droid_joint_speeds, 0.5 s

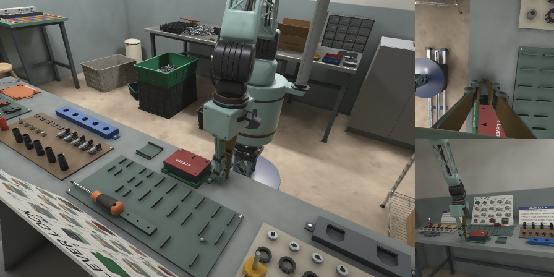R joints -14 37 112 0 31 -71, 716 178 874, 0 0 -100, 100 -8 0, 16. Torso joints 69. Base. Camera 1242 420 1386, -72 -41 -56, -52 85 5

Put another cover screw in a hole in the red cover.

[-0.13, 0.04, -0.23, -0.36, 0.46, 0.37, 0.90, 0.000, 0.000, 0.000, 0.000]
